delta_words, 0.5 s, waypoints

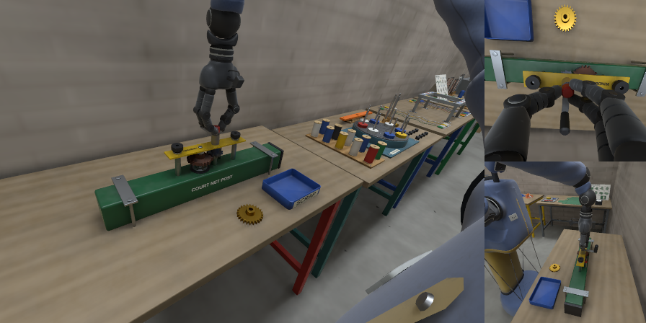R -44 261 628, 0 100 0, -79 0 -62, 9, tips 0 -16 175, 15 16 177, -15 16 177. Camera 472, 6 51 86, 99 -11 0

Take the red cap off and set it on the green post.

R right 1 up 24 away 1 tipleft 1 close 9t500530484i500476489m500476489
